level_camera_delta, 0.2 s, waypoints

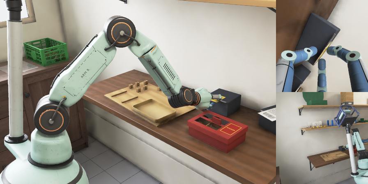R 306 595 1207, 68 38 63, 28 -93 26, 24, tips 0 -20 146, 17 10 147, -17 10 147. Base. Camera 675, -2 41 91, 100 5 0

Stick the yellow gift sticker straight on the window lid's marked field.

R502500502500500500491t500505500i495497500m505497500
